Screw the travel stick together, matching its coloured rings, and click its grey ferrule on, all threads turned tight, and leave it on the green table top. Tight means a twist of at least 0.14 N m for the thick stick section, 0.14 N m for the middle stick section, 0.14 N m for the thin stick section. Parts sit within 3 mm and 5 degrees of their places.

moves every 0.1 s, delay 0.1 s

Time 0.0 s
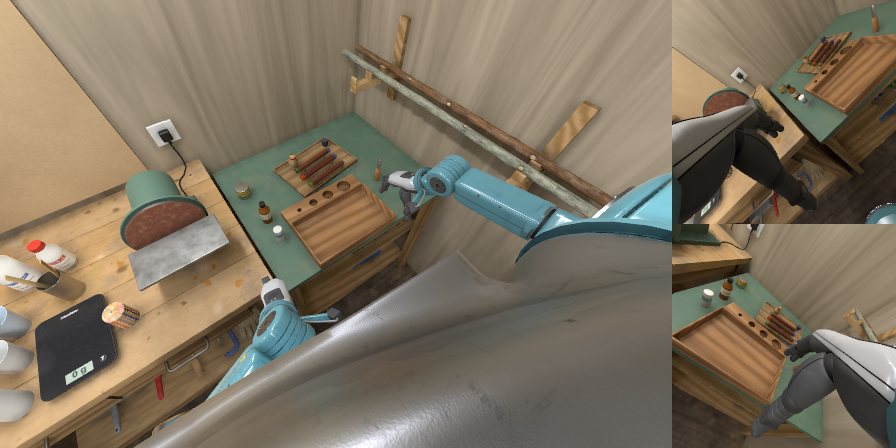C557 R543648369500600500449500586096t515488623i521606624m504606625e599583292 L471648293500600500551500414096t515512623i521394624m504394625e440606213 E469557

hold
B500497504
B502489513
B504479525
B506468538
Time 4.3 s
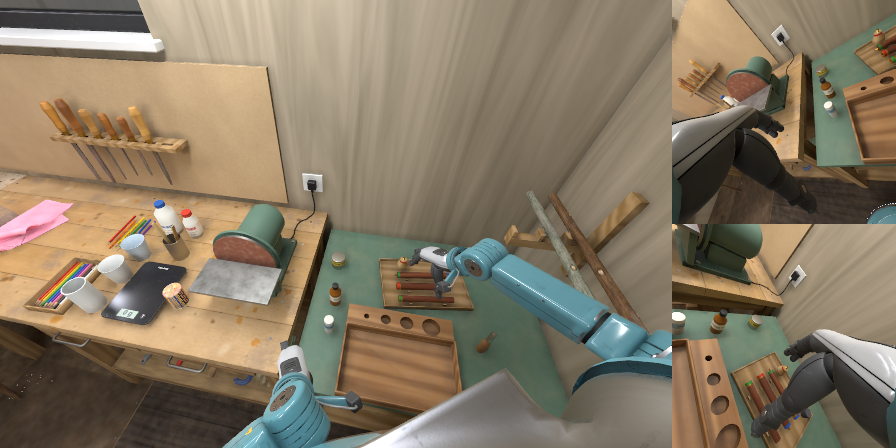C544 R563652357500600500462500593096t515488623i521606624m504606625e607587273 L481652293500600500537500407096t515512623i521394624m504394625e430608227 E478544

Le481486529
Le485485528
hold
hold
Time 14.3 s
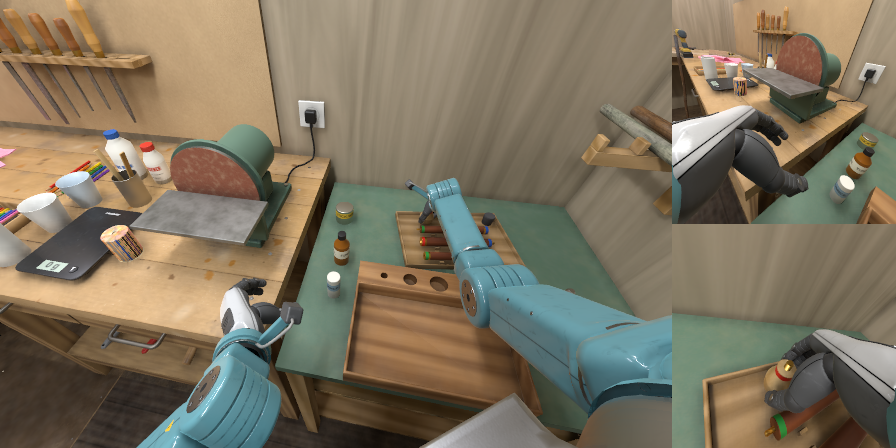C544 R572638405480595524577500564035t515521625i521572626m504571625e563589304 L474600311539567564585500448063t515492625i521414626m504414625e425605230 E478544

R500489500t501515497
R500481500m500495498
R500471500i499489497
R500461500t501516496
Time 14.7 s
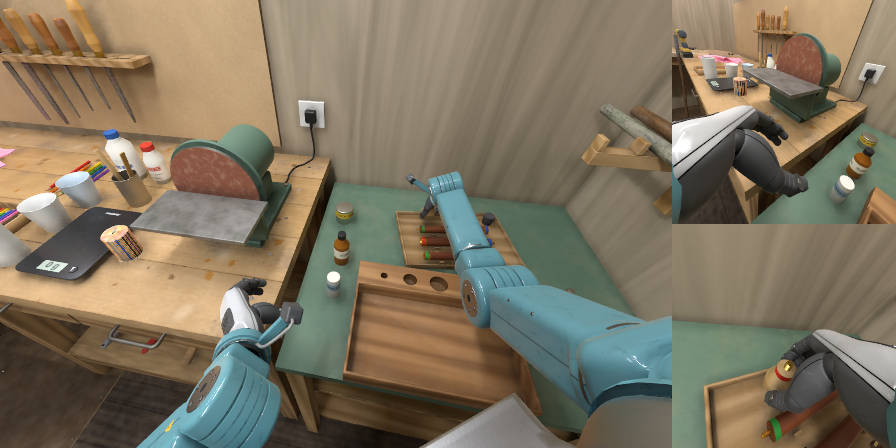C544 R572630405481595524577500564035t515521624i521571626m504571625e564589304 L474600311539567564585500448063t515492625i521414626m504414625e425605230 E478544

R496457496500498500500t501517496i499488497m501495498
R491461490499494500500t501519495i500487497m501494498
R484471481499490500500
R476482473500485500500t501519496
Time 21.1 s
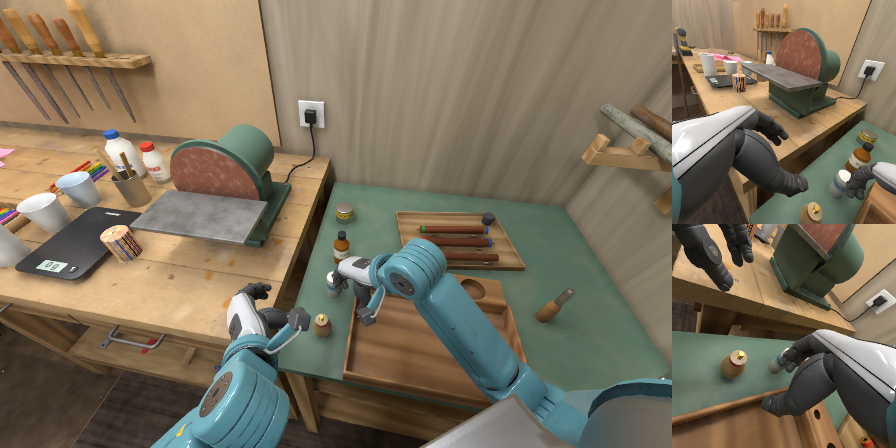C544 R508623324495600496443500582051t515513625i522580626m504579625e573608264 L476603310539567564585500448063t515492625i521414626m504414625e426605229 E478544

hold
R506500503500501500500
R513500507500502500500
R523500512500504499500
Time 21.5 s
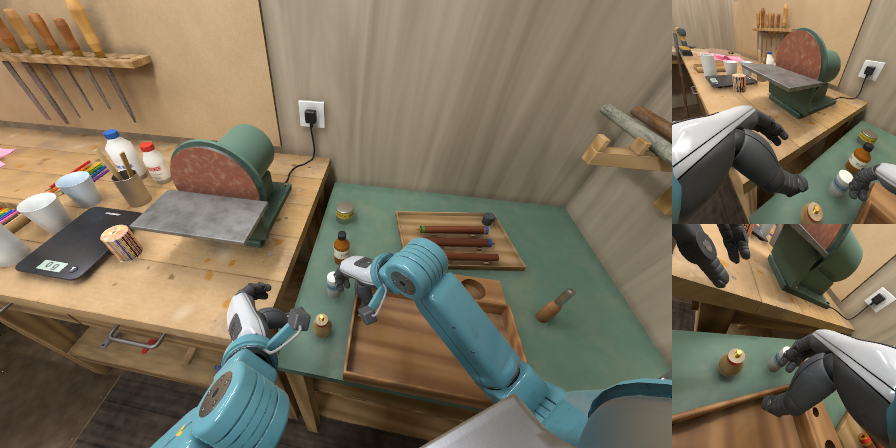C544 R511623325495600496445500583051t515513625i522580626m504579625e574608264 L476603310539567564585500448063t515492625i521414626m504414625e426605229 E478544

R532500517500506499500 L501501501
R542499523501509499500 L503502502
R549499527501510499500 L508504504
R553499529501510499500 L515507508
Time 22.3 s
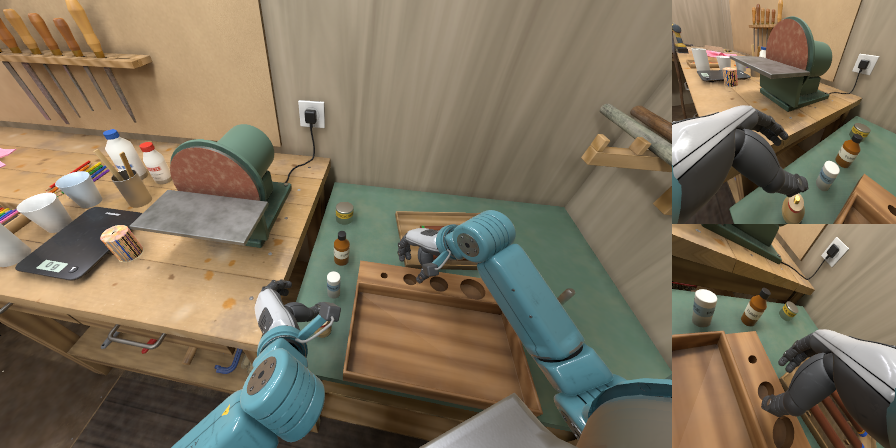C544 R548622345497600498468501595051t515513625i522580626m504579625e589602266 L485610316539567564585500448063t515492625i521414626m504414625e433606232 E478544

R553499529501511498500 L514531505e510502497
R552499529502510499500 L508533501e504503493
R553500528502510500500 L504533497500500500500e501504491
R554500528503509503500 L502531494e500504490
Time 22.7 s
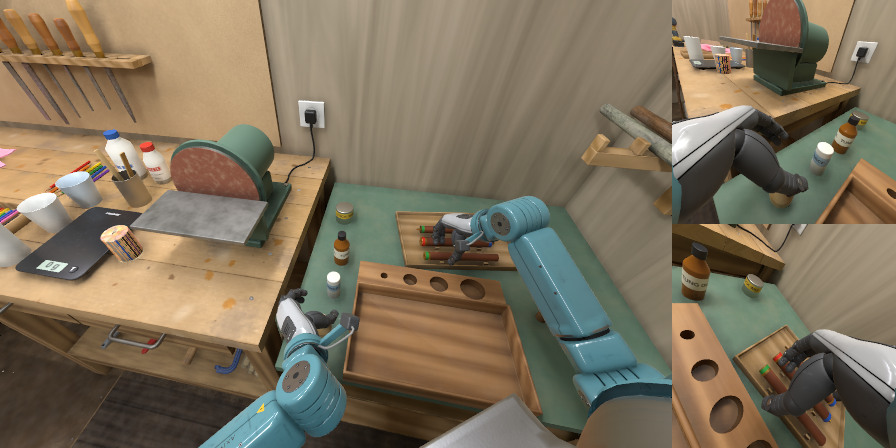C544 R570622358498600500483500598051t515513625i522580626m504579625e595598269 L491623318539567564585500448063t515492625i521414626m504414625e437606232 E478544

R554501529504508505500 L501527493e500503490
R554501528505507507500 L502523494e500502492
R553503527506506509500 L502519496
R547506524506505508500 L501515499
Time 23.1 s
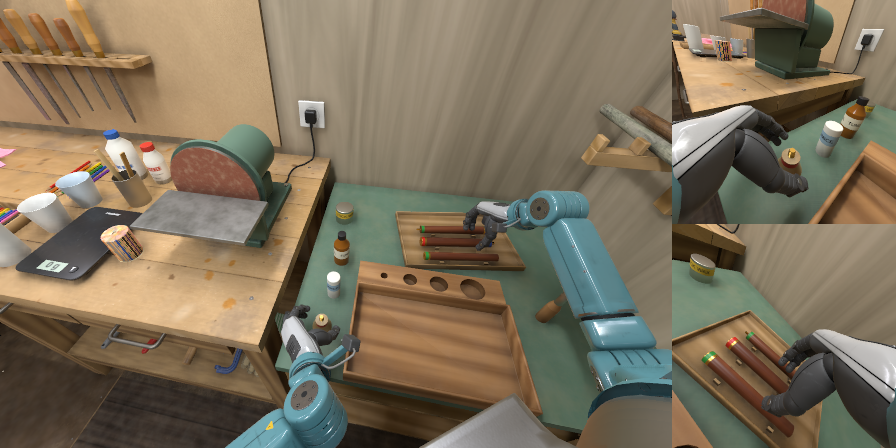C544 R593622370489599506494494600051t515513625i522580626m504579625e599594273 L491634316538567564585500448063t515492625i521414626m504414625e437608228 E478544

R539510520505504507500 L501511500
R527512514504503505500 L500508500
R517513509503502503500 L500504500
R508511504 L500502500
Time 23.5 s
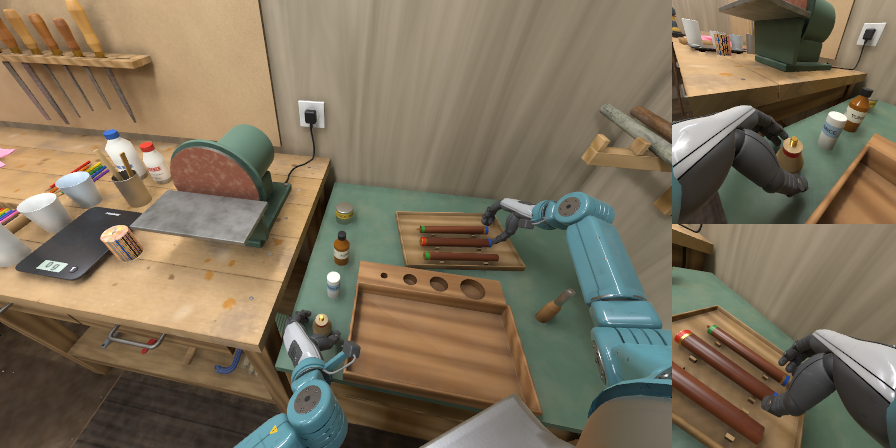C544 R608626378480597513500487599051t515513625i522580626m504579625e601590279 L492638315539567564585500448063t515492625i521414626m504414625e438608227 E478544

R503508501
hold
hold
hold
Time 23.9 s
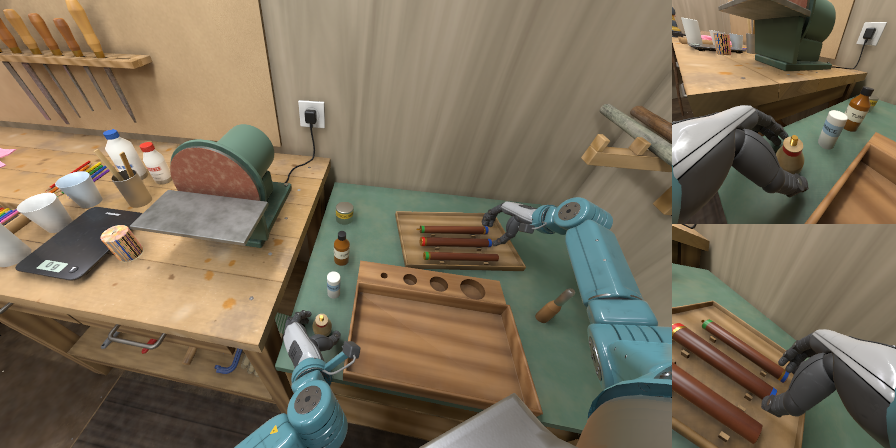C544 R609629378480597514501486599051t515513625i522580626m504579625e600590280 L492639315539567564585500448063t515492625i521414626m504414625e438608227 E478544

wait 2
R499502500t500506500i500494500m500495500 L499499499t500496500i500503500m500505500
R499503500500501500500i500489500m500490500
R499504500t500506500i500494500m500495500 L499500499i500503500m500505500
R499505500t500505500i500495500m500495500 Lt500497500i500504500m500505500
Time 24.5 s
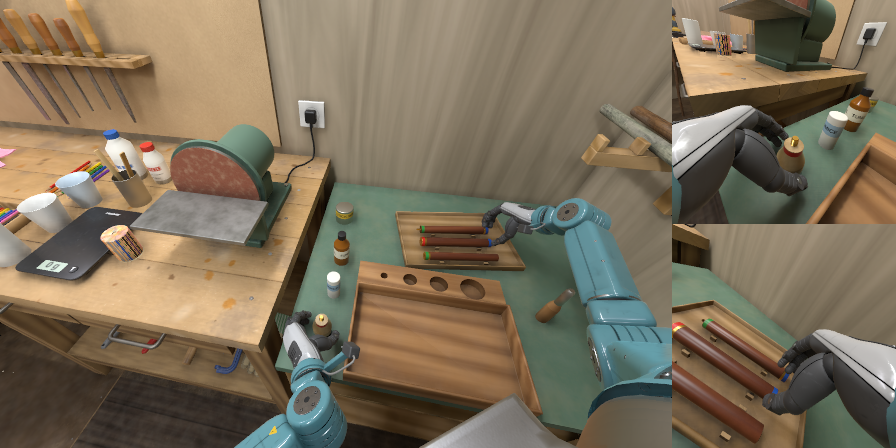C544 R609630378480597514502486599039t516518625i522572626m504573625e600590280 L491638315538567564585500448056t515489625i521417626m504418625e438608226 E478544

R499506501t499504500 Lt500497500i500504500m500505500
R499507501t499504500 Lt500497500i500505500m500505500
R500510500t500506499i499495499m500498500 Lt500496500i500506500m500505500
R500513500500501501500t500502500i499500500m500499500 Lt500496500i500506500m500505500
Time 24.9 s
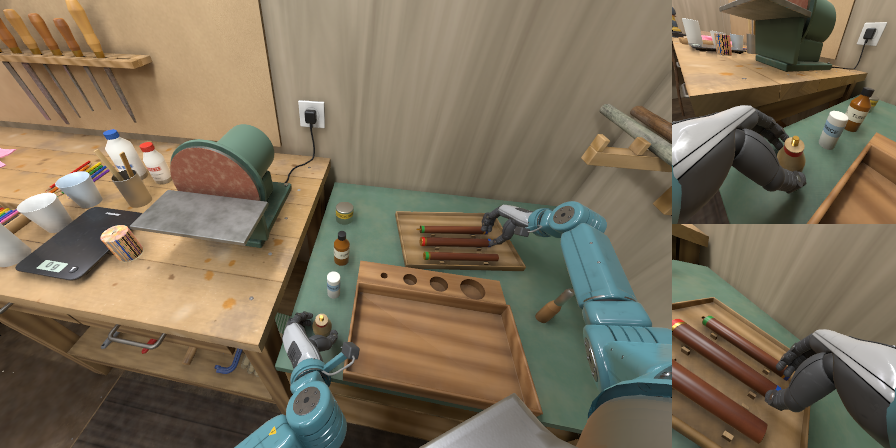C544 R609633379480597514502486599031t515523625i521569626m504570625e599591280 L491638315538567564585500448048t515486625i521422626m504424625e438608226 E478544

R500515500i500501500 Lt500496500i500507500m500505500
R500514500m500501500 Lt500495500i500507500m500505500
R500510500 Lt500495500i500507500m500505500
R500505500 Lt500498499i500503499m500501499
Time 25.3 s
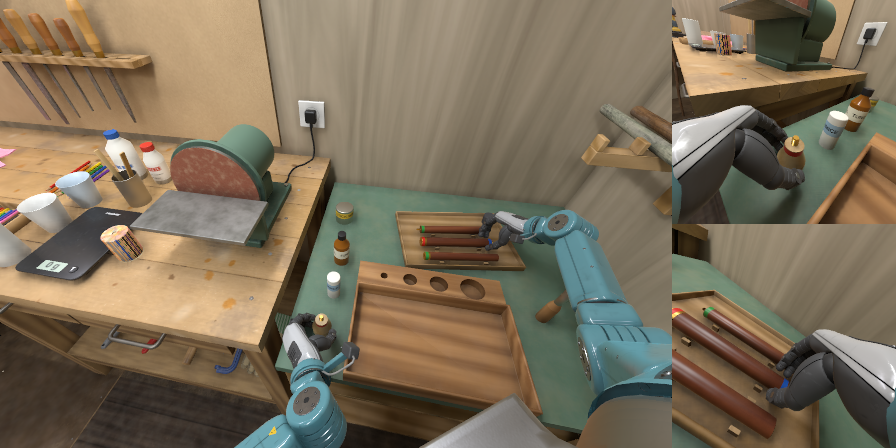C544 R608639379479597514502486599030t515524625i521569626m504569625e597592281 L491638315538567564585500448038t515482625i521430626m504430626e438608226 E478544

R500502500 L500501500t501487498i500508498m500503499
Lt502476494i499514495m500506497
Lt502469491i499519494m500509497
Lm500509497
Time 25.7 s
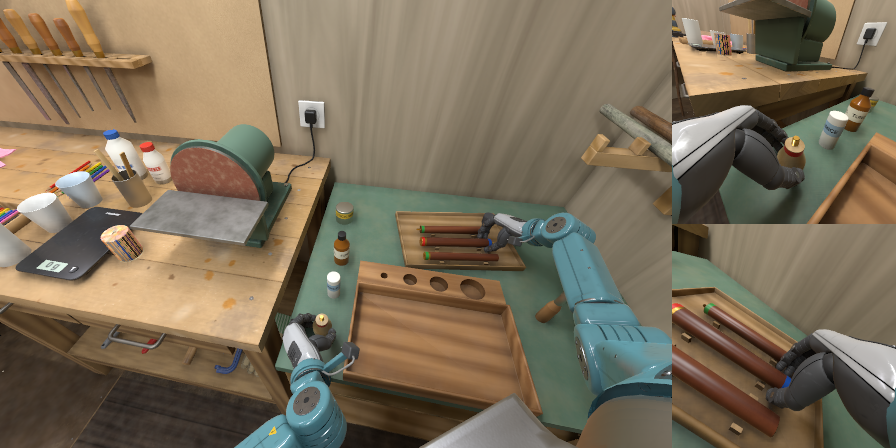C544 R608640379479597514503486599030t515524625i521569626m504570625e597592281 L491638315539567564585500448034t516480624i521432625m504431625e438608226 E478544

Li499520494m500510497
hold
hold
hold
R500501500
R500502500t500499499
hold
hold
Rt500499500
hold
Rt500499501
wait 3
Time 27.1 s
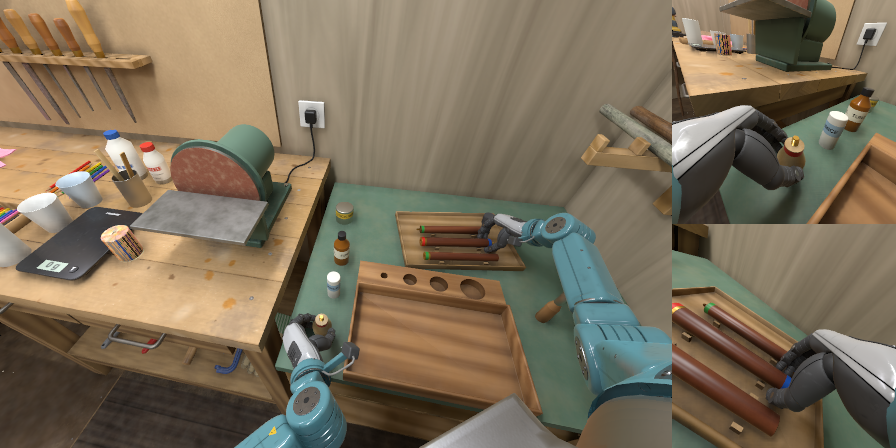C544 R609640379479597514503486599030t515525624i521569626m504570625e597592281 L491638315539567564585500448033t516480624i521432625m503431625e438608226 E478544

R500501501500499499500t500504500i500495500m500495500
R500500501 Lt500471492m501510497
Rt500504500i500494500m500495500
Rt500504500m500495500
Rt500499500i500499500m500495500
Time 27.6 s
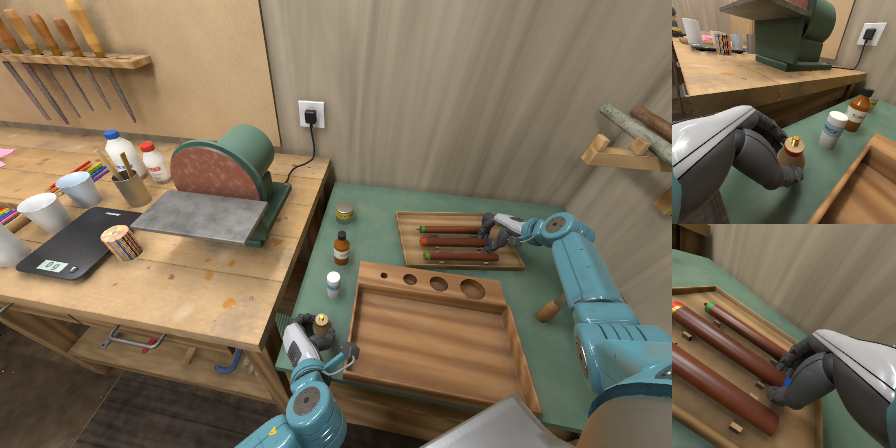C544 R609640379480597514502486599023t516527624i521565626m504565625e597591281 L491638315539567564585500448033t515480624i521432625m504431625e438608226 E478544

Rt500502499i500497499m500500499
Rt500507498i500495498m500500499
Rt500510498i500495498
Rm500499500
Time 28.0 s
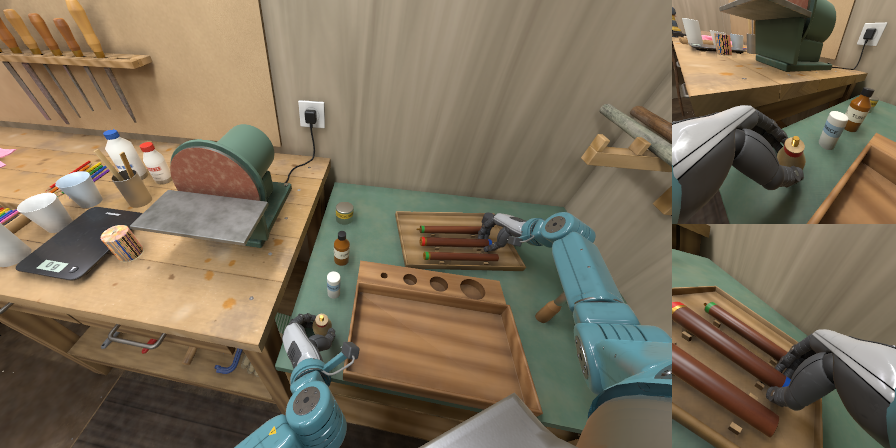C544 R609640379480597514502486599022t516527624i521563625m504564625e597591281 L491638315539567564585500448033t515480624i521432625m504431625e438608226 E478544

R500499500t500507499
R500495500m500498499
R499488501499500499500
R498478501499500498500
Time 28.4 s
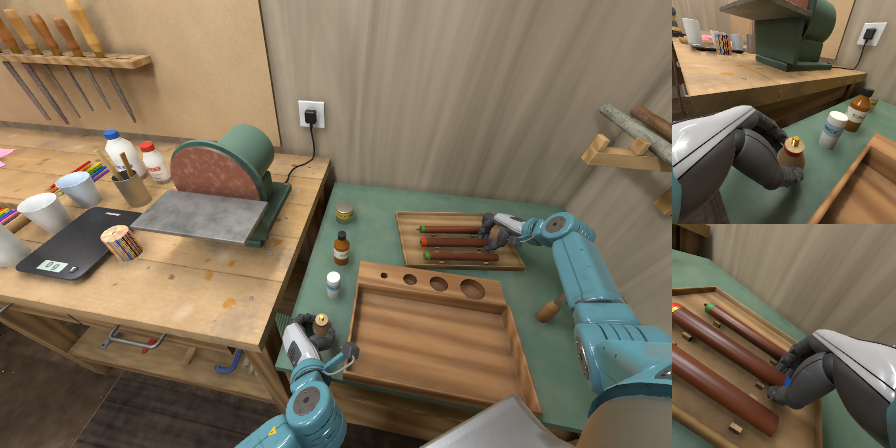C544 R608638379480597514502486599021t515528624i522564625m504564625e598591281 L491638315539567564585500448033t515480624i521432625m504431625e438608226 E478544

R495468501498500497500e504498499
R491461501498501497500e504496501
R486456502497501496500
R481456502497500496500t502507498i499495499 L500502500
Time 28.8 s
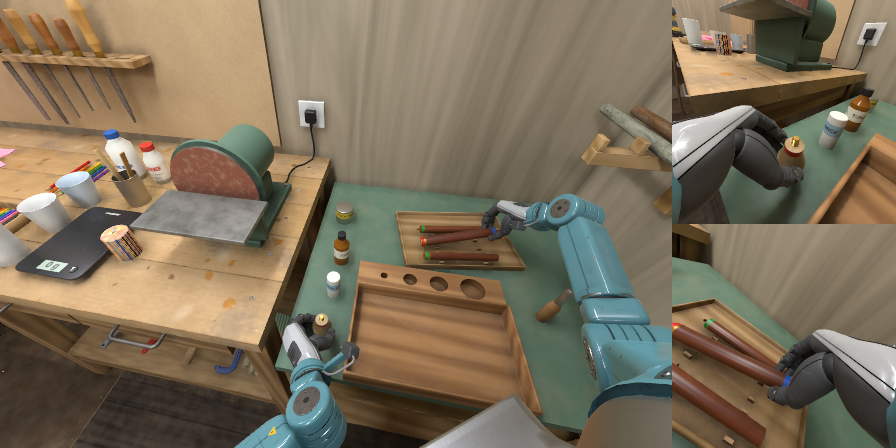C544 R606627379484598511502489599021t514528624i522564625m504564625e599590280 L491638315539567564585500448033t515480624i521432625m504431625e438608226 E478544

R475459502497500496500
R470463502497500496500
R466466502497500496500
R463471502497500497500
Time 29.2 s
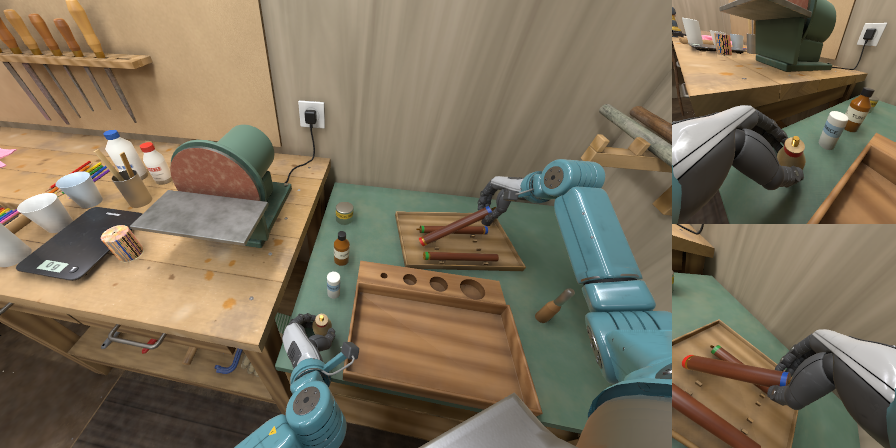C544 R595608380491599507502493600020t515529624i521564625m504563624e600586286 L491638315539567564585500448033t515480624i521432625m504431625e438608226 E478544

R463475503497500497500
R464479502497500497500
R466482502498500497500
R468486502498500498500
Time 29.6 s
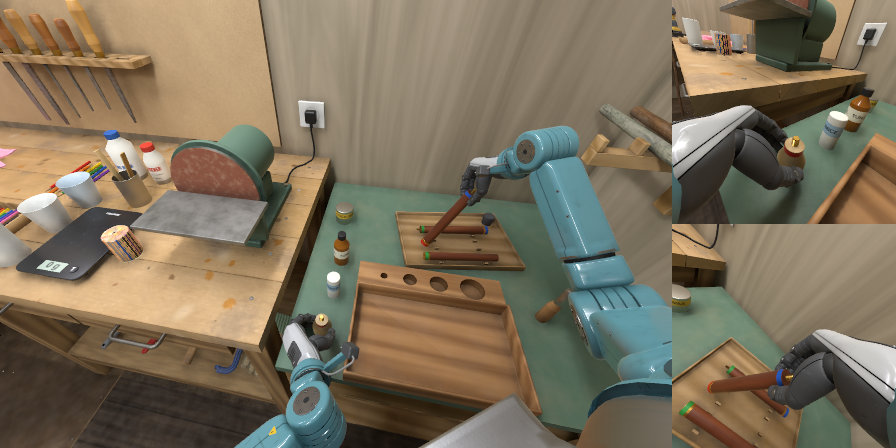C544 R581598380496600503502497600019t515529624i521564626m504562624e597584292 L491638315539567564585500448033t515480624i521432625m504431625e438608226 E478544

R471489502498500498500
R474492502
R479494501499499499500
R486496501
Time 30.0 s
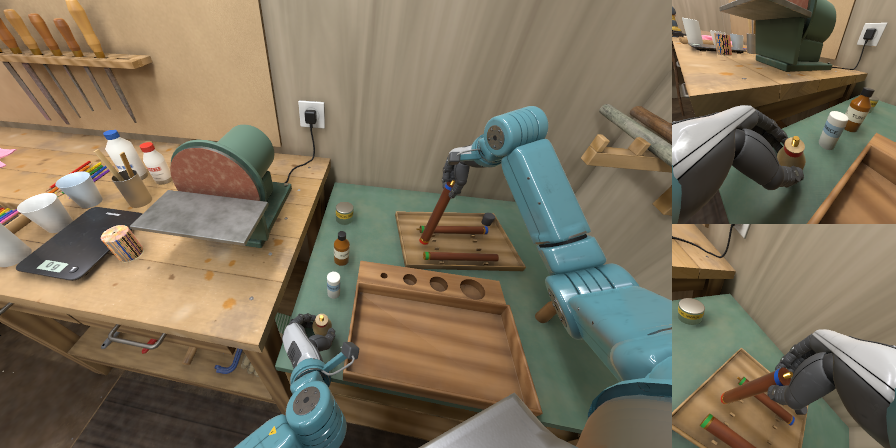C544 R568593381499600500502500600019t515529624i521564626m504562624e591582299 L491638315539567564585500448033t515480624i521432625m504431625e438608226 E478544

R492498501
R496500500500500500500
hold
hold
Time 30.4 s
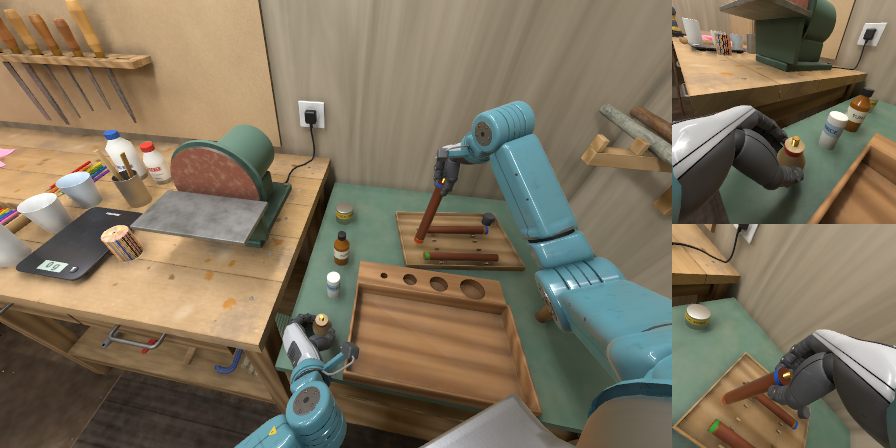C544 R565592381500600500501500600019t515529624i521564626m504562624e589582300 L491638315539567564585500448033t515480624i521432625m504431625e438608226 E478544

hold
hold
R500501500
R500503500
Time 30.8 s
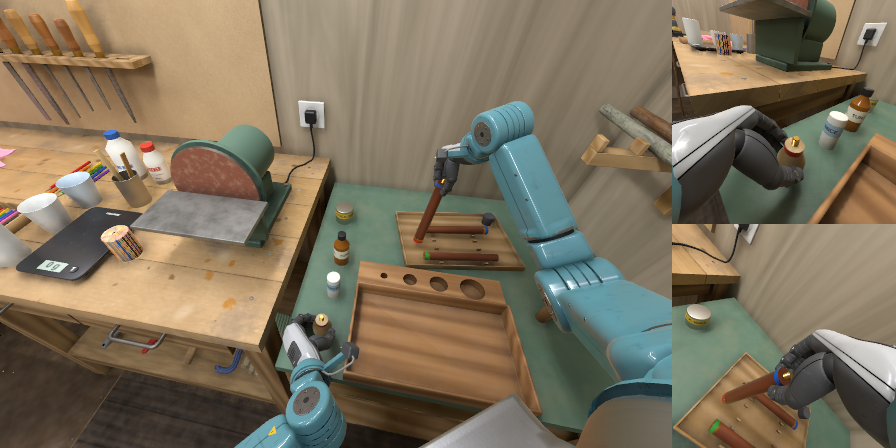C544 R565592381500600500501500600019t515529624i521564626m504562624e589582300 L491638315539567564585500448033t515480624i521432625m504431625e438608226 E478544

R500506500 Lt500470491
R500508500
R500509500
R500508501
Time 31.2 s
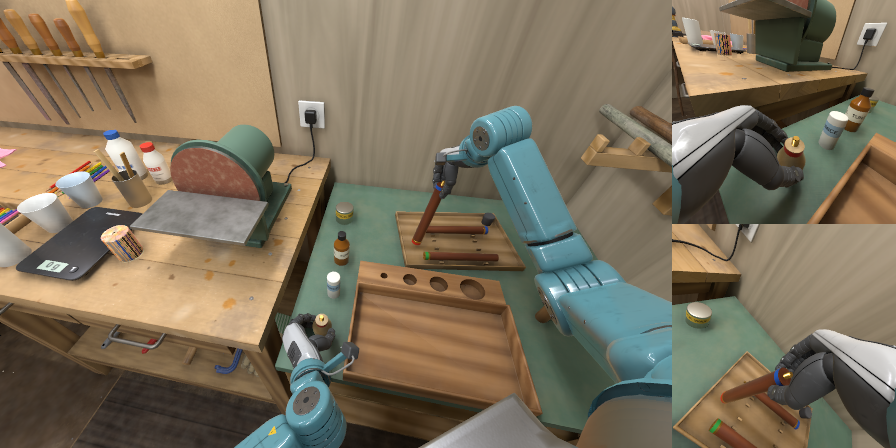C544 R565595381500600500501500600019t515529624i521564626m504562624e589583299 L491638315539567564585500448033t515480624i521432625m504431625e438608226 E478544

R500506501
R500504500
hold
hold
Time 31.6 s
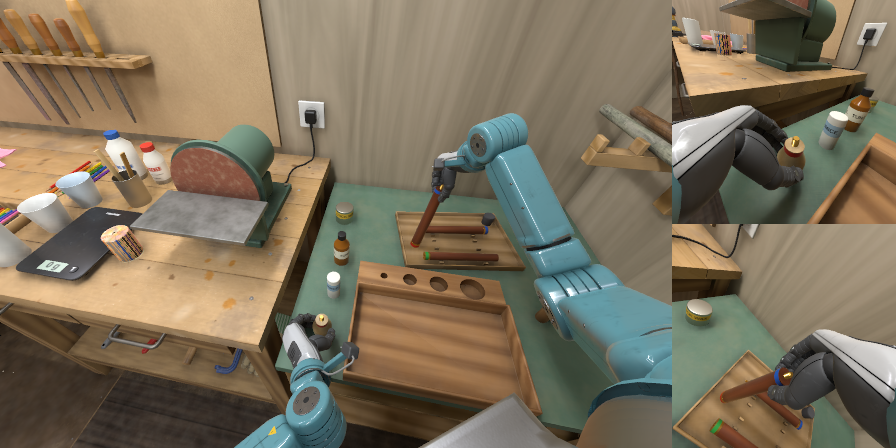C544 R565597381500600500501500600019t515529624i521564626m504562624e589584298 L491638315539567564585500448033t515480624i521432625m504431625e438608226 E478544

hold
R500501500
hold
hold
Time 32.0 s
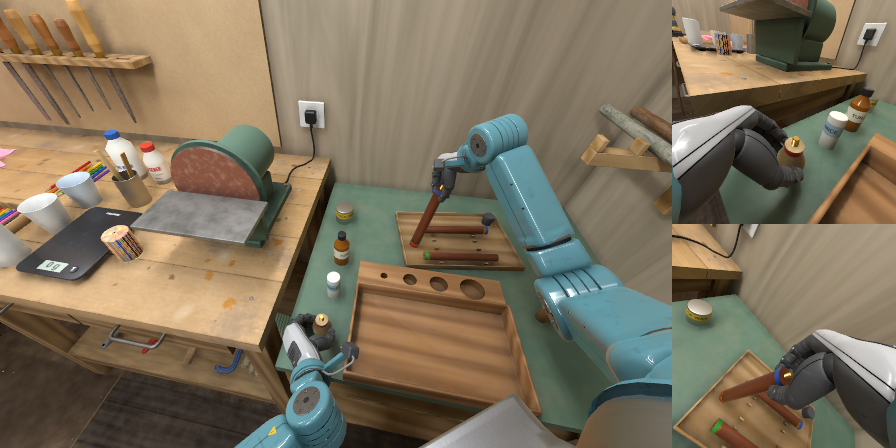C544 R565597381500600500501500600019t515529624i521564626m504562624e589584298 L491638315539567564585500448033t515480624i521432625m504431625e438608226 E478544

R499501500
R497501500
R494501499
R493501499
R492501499
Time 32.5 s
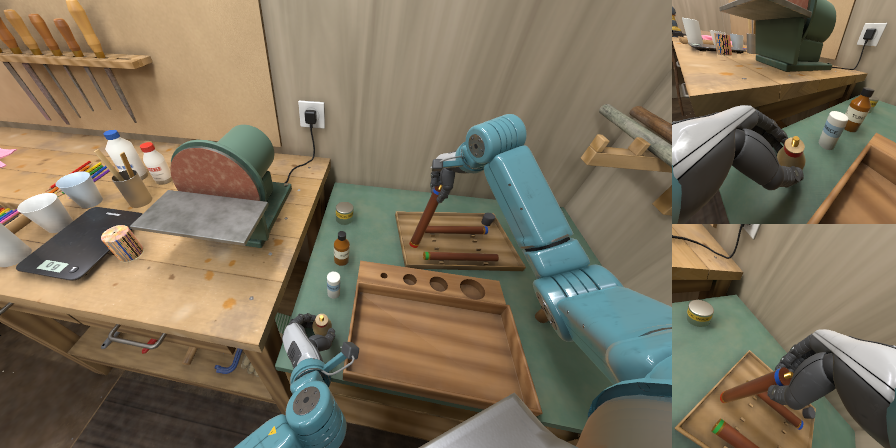C544 R563597381500600500501500600019t515529624i521564626m504562624e589584298 L491638315539567564585500448033t515480624i521432625m504431625e438608226 E478544

R492501499
R492501499
R493501499
R495501499500500499500
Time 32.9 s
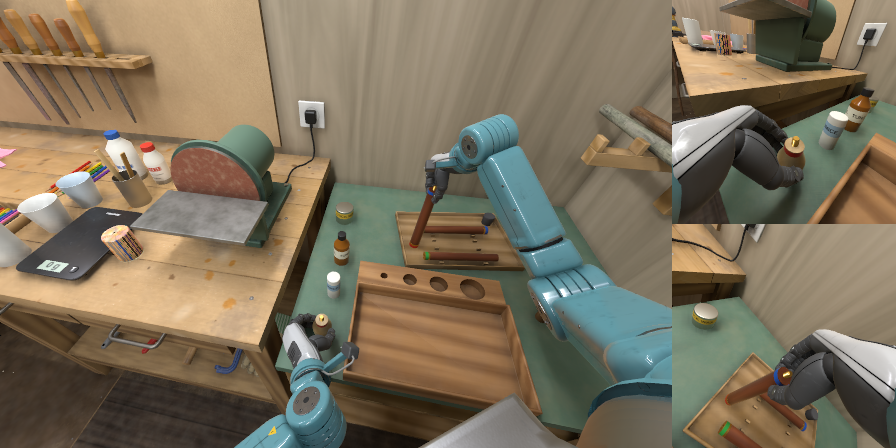C544 R560597380500600500501500600019t515529624i521564626m504562624e587585299 L491638315539567564585500448033t515480624i521432625m504431625e438608226 E478544

R496501500
hold
hold
hold
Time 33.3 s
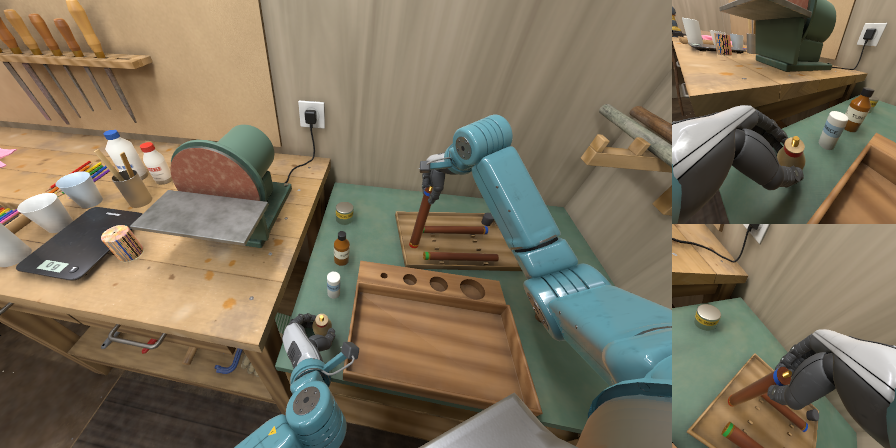C544 R558597380501600500501500600019t515529624i521564626m504562624e586585299 L491638315539567564585500448033t515480624i521432625m504431625e438608226 E478544

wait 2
Rt501502499i500497499
Rt500499500i500499500
Ri500501500m500501500
Rt500499500i500502500m500502500
R500500500t500498500i500503500m500503500
Rt500497500i500503500m500504500
Rt500495501i500507500m500507501
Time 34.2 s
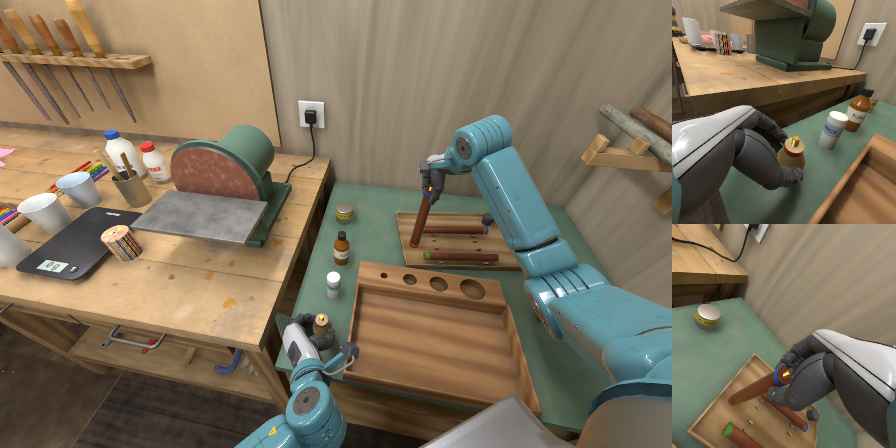C544 R558598380501600500501500600026t515526624i521568626m504565624e586585299 L491638315539567564585500448033t515480624i521432625m504431625e438608226 E478544

Ri500505500m500507501
Rt500497500
Rt500498500
hold
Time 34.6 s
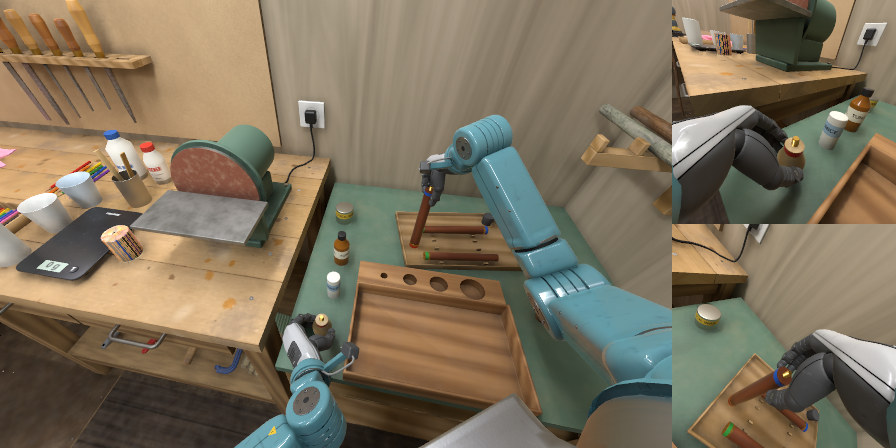C544 R558597380501600500501500600036t515522624i521573626m504572625e586585299 L491638315539567564585500448033t515480624i521432625m504431625e438608226 E478544

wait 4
R499501500
R498501500499500501500
R496501500
hold
R498501500
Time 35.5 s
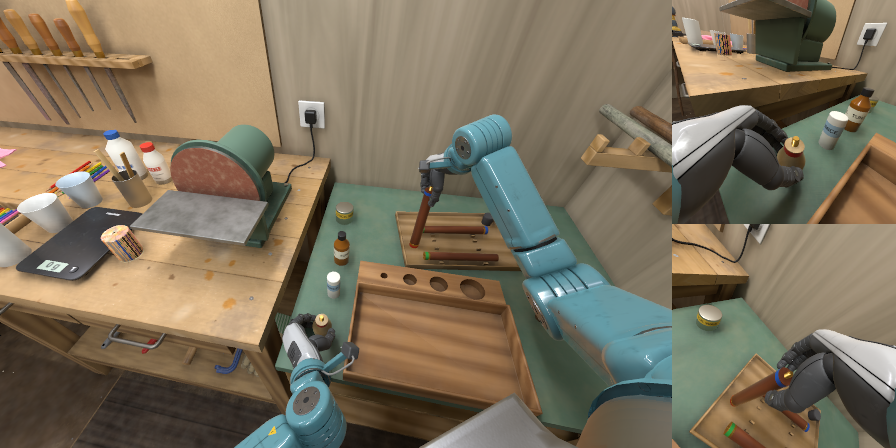C544 R557598380500600499501501600036t515521625i521573626m504572625e586585299 L491638315539567564585500448033t515480624i521432625m504431625e438608226 E478544

hold
hold
R499500501
hold
hold
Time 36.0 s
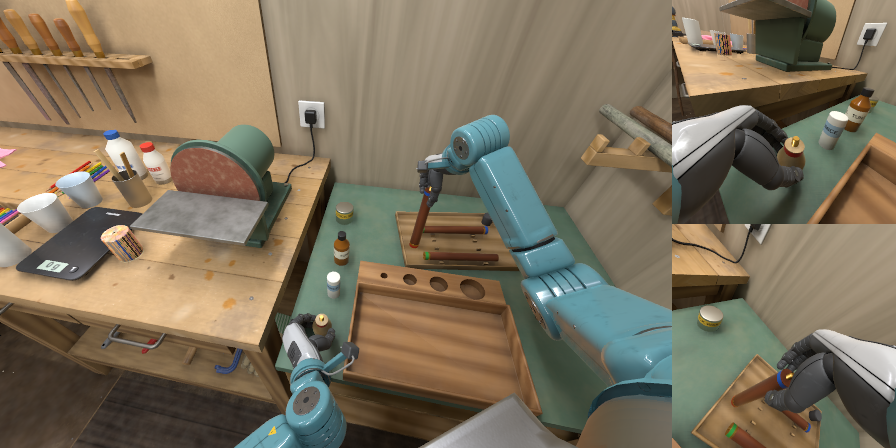C544 R557598380500600499501501600036t515521625i521573626m504572625e585585300 L491638315539567564585500448033t515480624i521432625m504431625e438608226 E478544

hold
R501500501501500500500t500506500i500494500m500495500
hold
R501500501t500506500i500494500m500495500
Rt500505500i500494500m500495500
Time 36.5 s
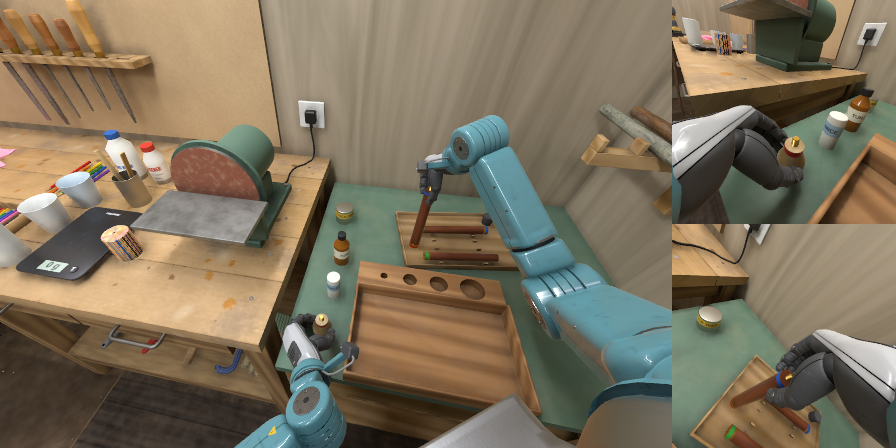C544 R557598380500600500501500600027t515526625i521567626m504568625e586585299 L491638315539567564585500448033t515480624i521432625m504431625e438608226 E478544

Rt500505500i500494500m500495500
Rt500505500i500494500m500495500
Rt500501500i500498500m500499500
Rt501509497i500494498m500498499
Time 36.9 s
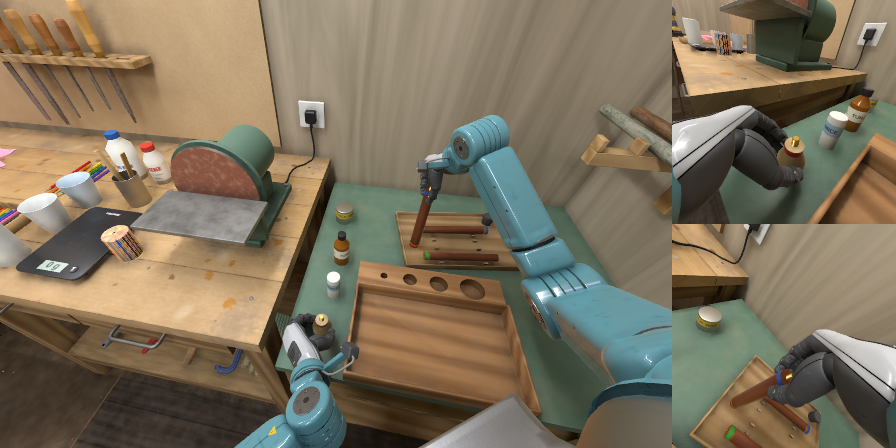C544 R557598380500600500501500600020t515528625i521562626m504563626e586585300 L491638315539567564585500448033t515480624i521432625m504431625e438608226 E478544

Rt502517495i499490496m500496498
Rt502521493i499487495m500494497
R500497500
R500494500t502520493i499486495m501493497
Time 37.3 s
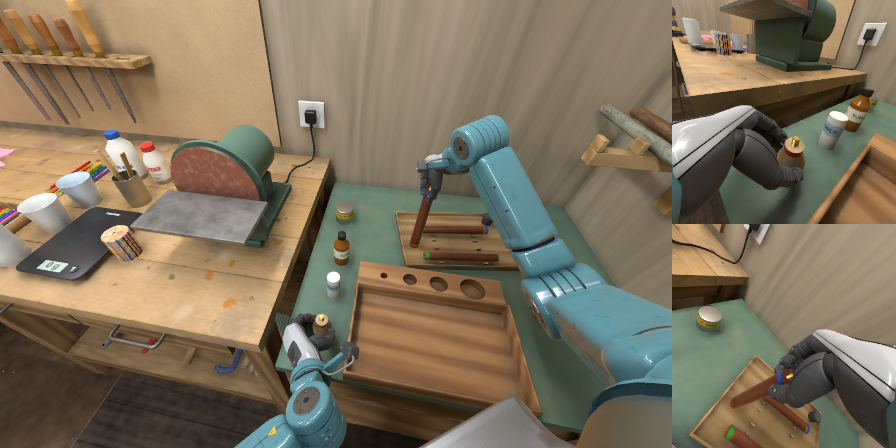C544 R557598380500600500501500600017t515530624i521562625m504563625e586585299 L491638315539567564585500448033t515480624i521432625m504431625e438608226 E478544

R500491501m501493498
R500489501
R500490500
R500492500
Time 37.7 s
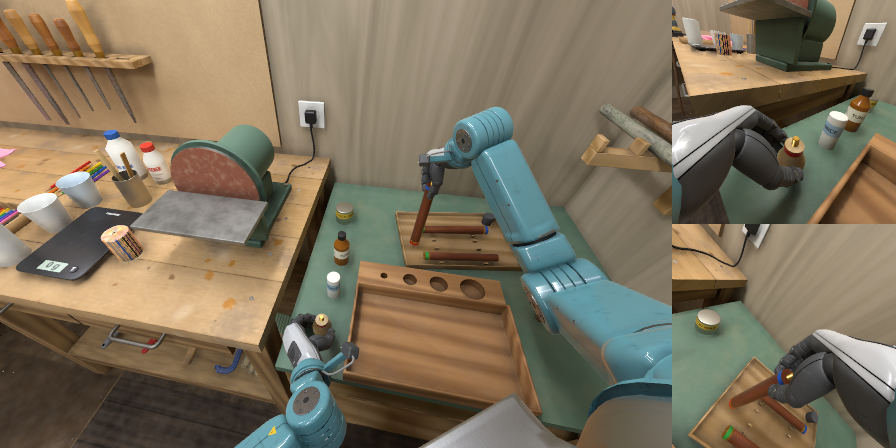C544 R557593380500600500501500600017t515530624i521562625m504563625e585583301 L491638315539567564585500448033t515480624i521432625m504431625e438608226 E478544

R500495500
Lt499470491m501510497
hold
hold
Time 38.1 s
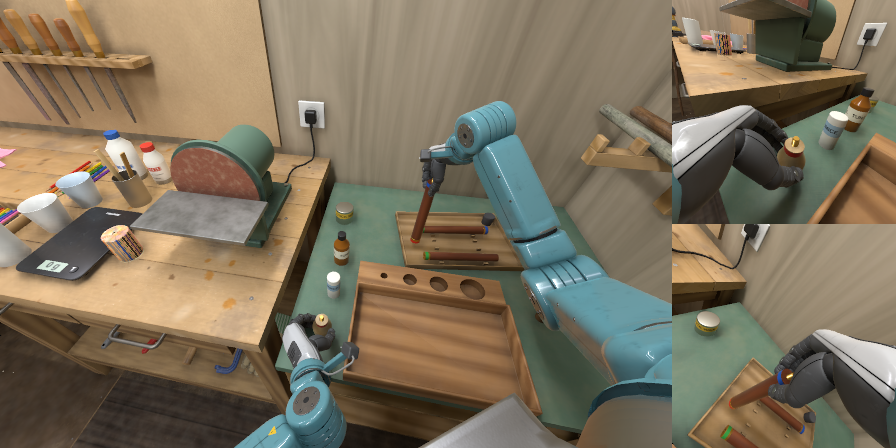C544 R557592380500600500501500600017t515530624i521562625m504563625e585583302 L491638315539567564585500448033t514480624i521432625m504431625e438608226 E478544

hold
R500497500
R500494500
R498489498500498500500
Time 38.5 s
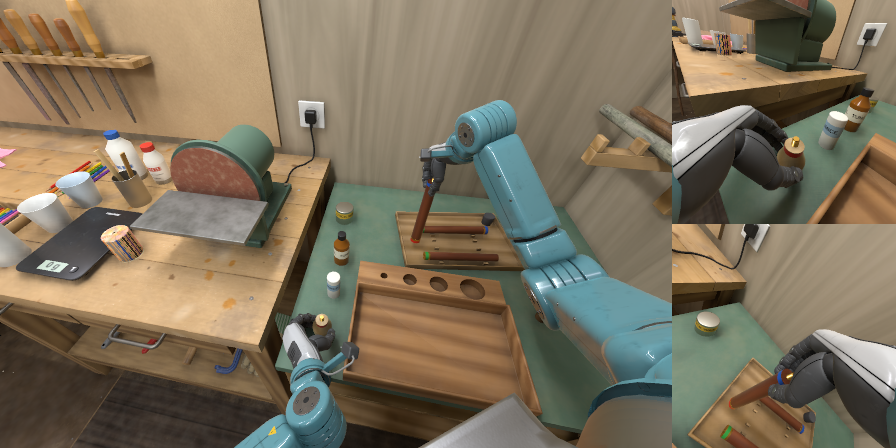C544 R557591380500600500501500600017t515530624i521562625m504563625e585583302 L491638315539567564585500448033t514480624i521432625m504431625e438608226 E478544

R494486495500495500500
R487484487500488500500
R480485480501480500500
R471488471501472500500
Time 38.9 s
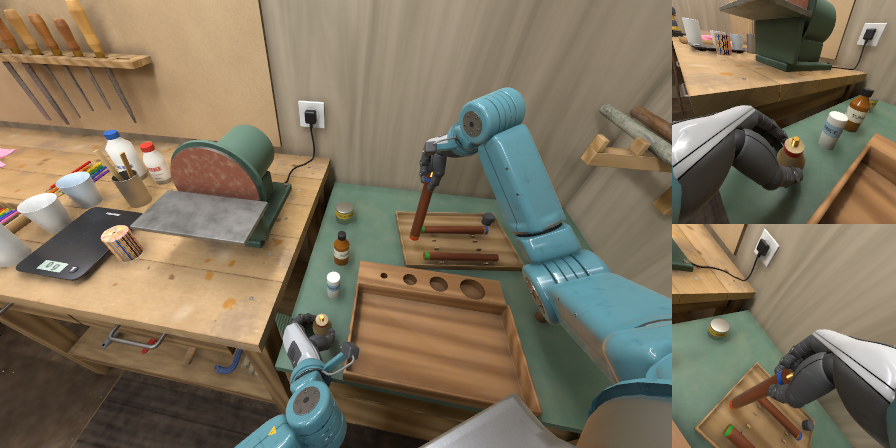C544 R552585375500600501484499599017t515530624i521562625m504563625e586581303 L491638315539567564585500448033t514480624i521432625m504431625e438608226 E478544

R464491464500465500500
R461492461500462500500
R460493460500460500500e502500500
R459494459500460501500e502496503
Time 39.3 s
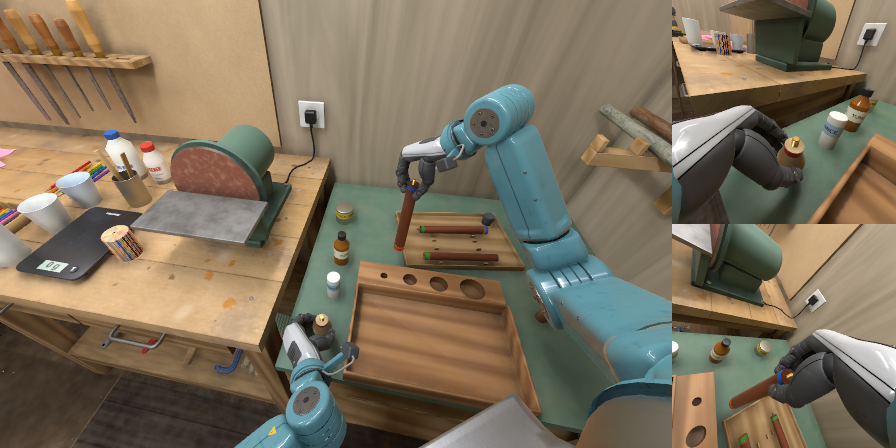C544 R538581361500600502442498581017t515530624i521562625m504563625e587582301 L491638315539567564585500448033t514480624i521432625m504431625e438608226 E478544

R459493459500460501500e502492506 Lt501471492i499519494
R459493460500461501500e498490509
R460494460500462501500
R461495461500466501500e485495512
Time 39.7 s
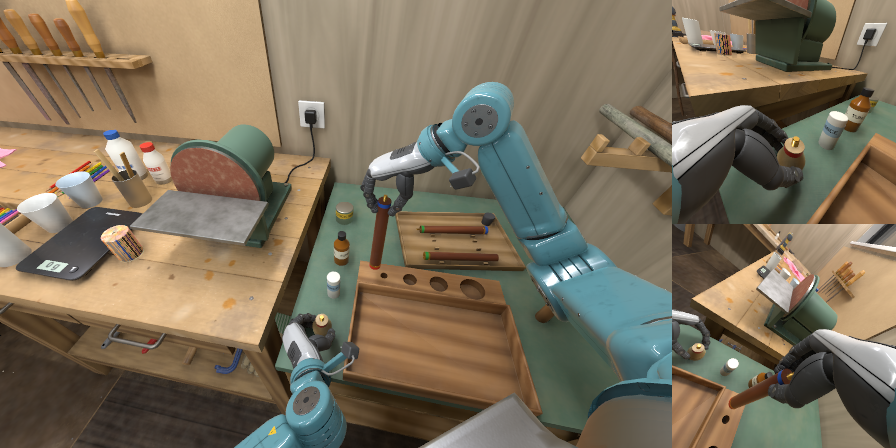C544 R521579344499600503407498536017t515530624i521562625m504563625e587579304 L491638315539567564585500448033t514480624i521432625m504431625e438608226 E478544

R462497463500471501500e485494513
R465499466499477501500e481497511
R467500468499482501500
R469501470500486501500
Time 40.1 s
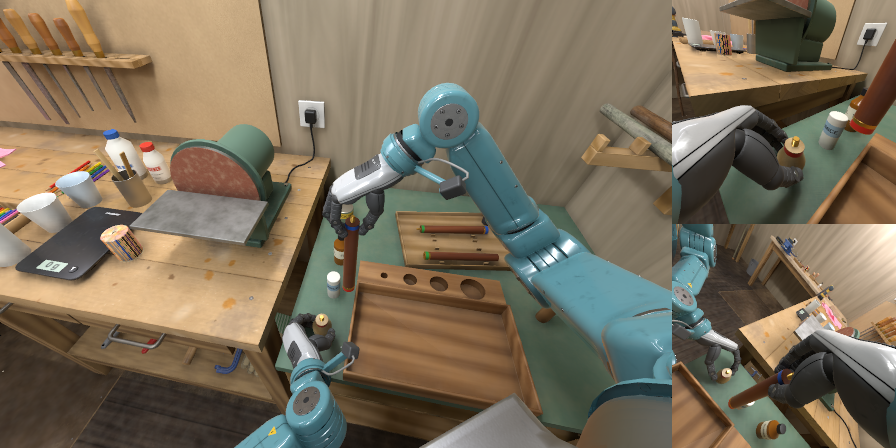C544 R506578329497600502400497497017t515530624i521562625m504563625e580577309 L491638315539567564585500448033t514480624i521432625m504431625e438608226 E478544

R471502472500488500500
R477503477499491500500
R483503483499493500500
R490503490
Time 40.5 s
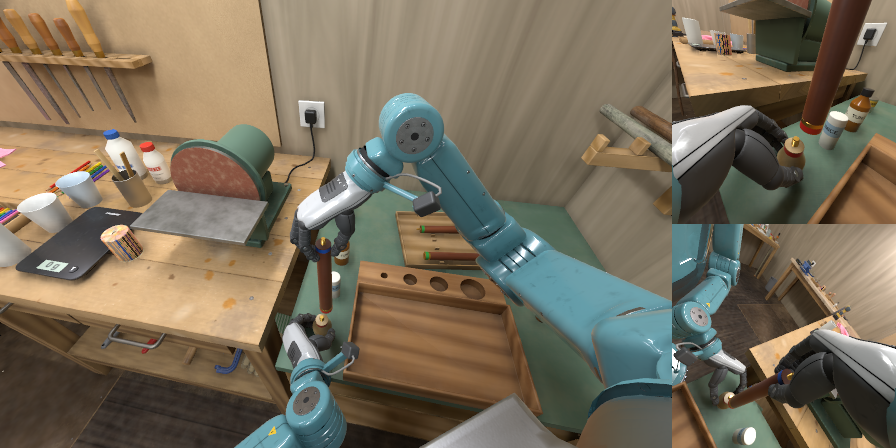C544 R494579317497600501402497480017t515530624i521562625m504563625e569579311 L491638315539567564585500448033t514480624i521432625m504431625e438608226 E478544

R495503495500498501500
R498502499
hold
Lt502470491
